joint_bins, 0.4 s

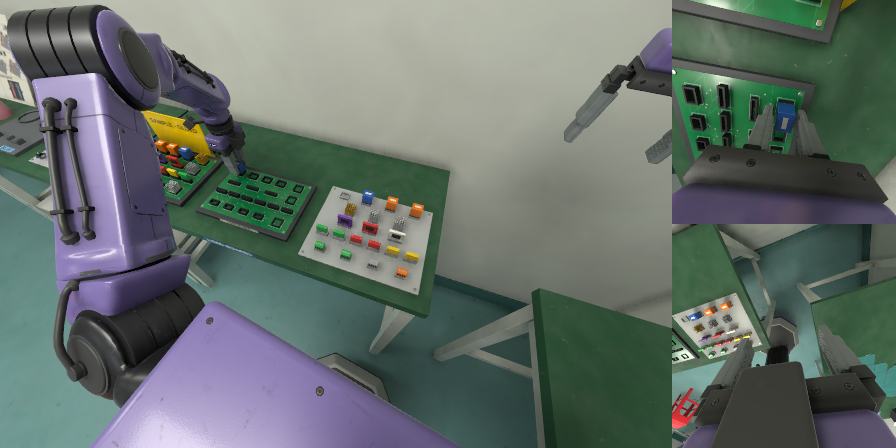R joints 131 23 67 58 -6 -134 81, 570 -187 321, 0 0 -100, 0 -100 0, 94. L joints 140 27 -26 80 15 -62 -102, 484 556 41, 0 0 -100, 99 12 0, 31. Torso joints 641. Camera 114 33 541, 51 27 -82, 46 -89 0

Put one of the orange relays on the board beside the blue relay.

128 128 128 128 128 128 128 255 143 104 135 151 132 128 146 97 128
